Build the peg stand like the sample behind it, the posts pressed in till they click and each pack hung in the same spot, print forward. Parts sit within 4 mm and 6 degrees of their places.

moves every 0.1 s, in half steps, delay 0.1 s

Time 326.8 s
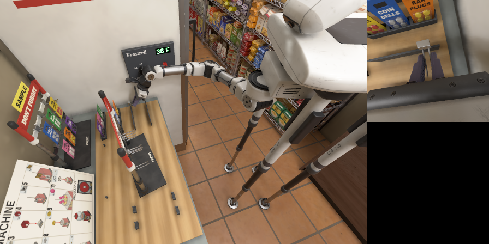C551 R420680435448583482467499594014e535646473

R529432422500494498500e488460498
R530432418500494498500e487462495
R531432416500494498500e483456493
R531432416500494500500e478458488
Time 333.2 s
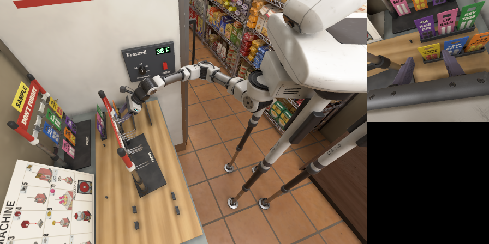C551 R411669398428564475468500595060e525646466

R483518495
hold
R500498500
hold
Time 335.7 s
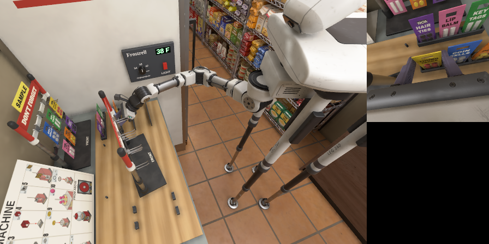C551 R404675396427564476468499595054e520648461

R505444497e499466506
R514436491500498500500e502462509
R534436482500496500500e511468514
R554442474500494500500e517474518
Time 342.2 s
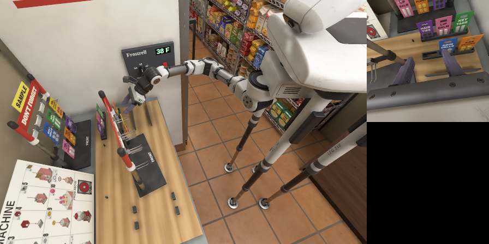C551 R416660407428564473464499593059e532643471

R446552536500506500500
R453544513
R464534499
R480518496
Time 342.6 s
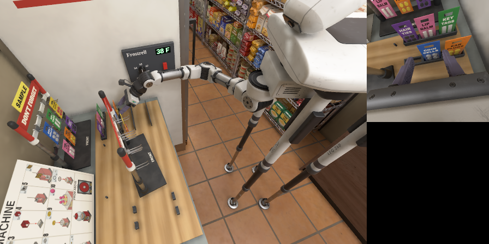C551 R405670413428564475467500594059e527648467

hold
hold
hold
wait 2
R485510495503500496500
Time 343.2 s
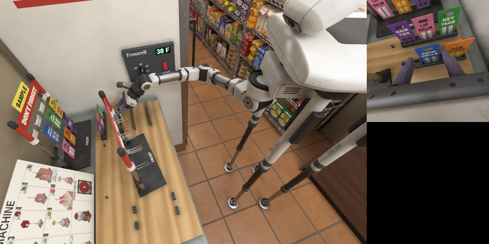C551 R403672413427564475467500594059e526648467

R471520490503502493500
R470522488
R479518494501500496500e479496484
R490510498e493494495
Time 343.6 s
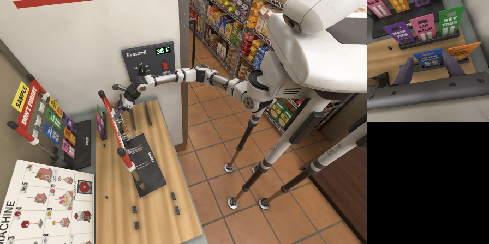C551 R398675411430567476468500595059e521648462

hold
hold
R500500500500500500497
hold
hold
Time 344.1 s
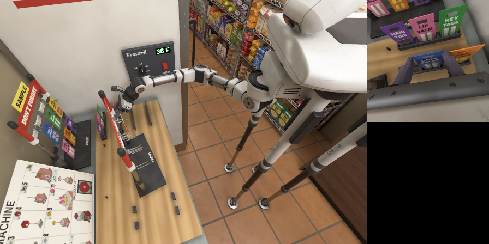C551 R398676411430567476467500595059e520647462

R500500500500500500497
hold
R500500500500500500497
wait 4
R502486500499500506500
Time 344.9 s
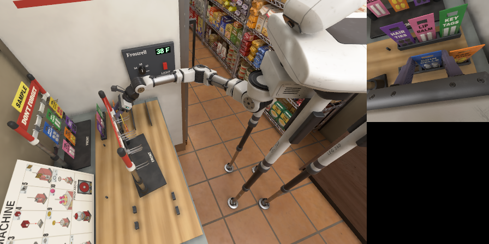C551 R398676411430567476467500595055e520647462

R506468501498500508500
R506450499499500506500
R509442494502500502500
R526444481506500499500e502462509
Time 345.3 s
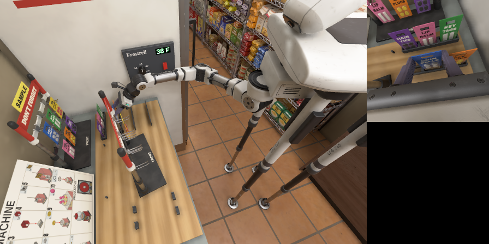C551 R399669411427564476468499595055e522646464

R545454466511500498500e506456511
R562460453515500499500
R572464445517502497500
R575466437517500497500
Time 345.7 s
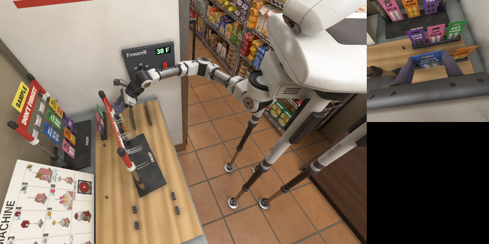C551 R411658402428567483468489594055e524636466

R574466433513498498500e496456497
R574466433511498498500e495456495
R573468431507498497500e490460490
R571470426502496498500e488468487
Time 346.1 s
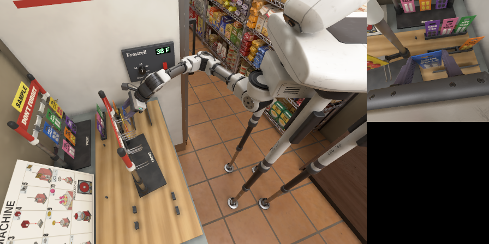C551 R426652389429569488467482593055e523629466

R570468426500494498500
R570470424498494500500
R568470422494494499500
R567472419492492498500e478482477
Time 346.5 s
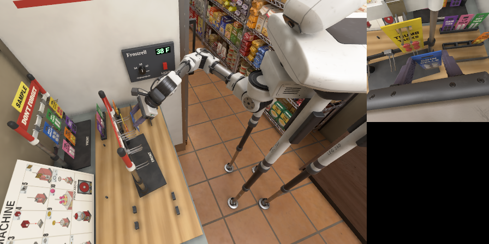C551 R443644371430569484463483592055e519622462

R565474417490490500500e476484475
R566474415487490502500e475486473
R564474415485492501500e470488466
R561474416486492499500e468490465
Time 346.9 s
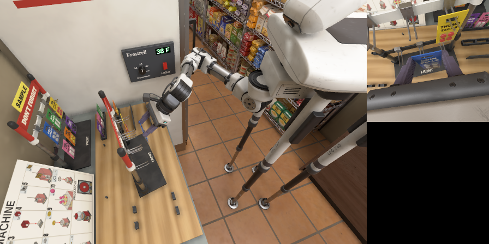C551 R457639353430567474458491590055e513619455

R556474421486490499500e469490459
R534480431490492500500e470492464
R508488440492494500500e473492462
R482494456e476498467
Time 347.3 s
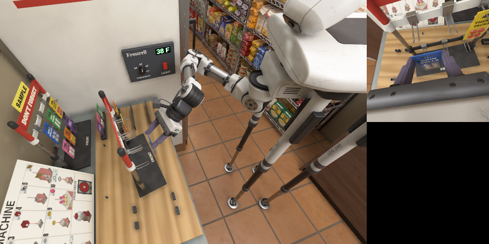C551 R464635340432565466453498588055e508617449

R471498470
R478500486
hold
hold
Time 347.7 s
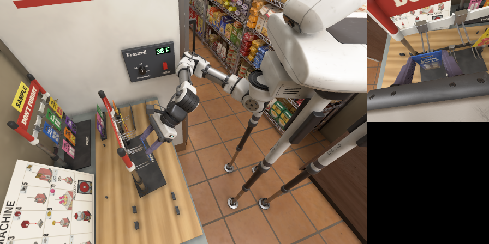C551 R460634334432564464452499588055e504617443

hold
R498500500
R494500497498500500500
R491500494
R489500494
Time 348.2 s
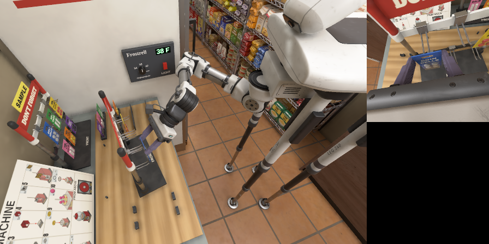C551 R459634334432564464452500588055e504617443

R491502494
R491502494
R491502496
R489502496
